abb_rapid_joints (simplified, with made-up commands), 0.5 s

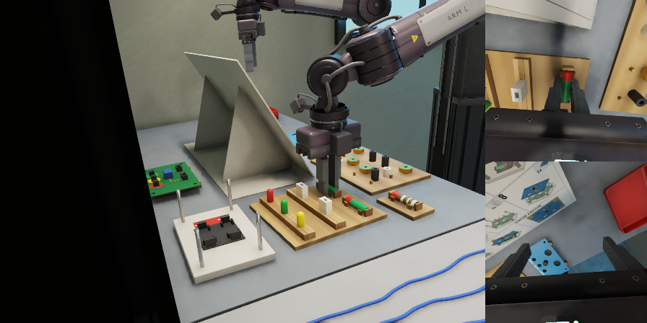R joints 0 -7 -9 106 -22 -108 31, 429 -112 212, 0 0 -100, 0 -100 0, 110. L joints -29 1 17 100 -28 -70 -48, 263 306 21, 0 0 -100, -86 -51 0, 13. Torso joints 930. Base. Camera 334 938 322, 13 -93 -36, -99 -10 -9
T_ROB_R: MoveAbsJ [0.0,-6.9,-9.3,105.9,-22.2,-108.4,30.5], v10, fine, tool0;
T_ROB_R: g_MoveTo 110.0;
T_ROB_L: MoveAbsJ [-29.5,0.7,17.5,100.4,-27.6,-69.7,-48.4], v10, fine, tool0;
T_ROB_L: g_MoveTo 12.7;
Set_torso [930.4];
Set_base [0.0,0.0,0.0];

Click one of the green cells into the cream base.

T_ROB_L: MoveAbsJ [-29.8,-3.1,21.2,106.3,-31.9,-74.7,-48.6], v80, fine, tool0;
T_ROB_L: g_MoveTo 0.0;
Set_base [0.0,0.1,0.0];
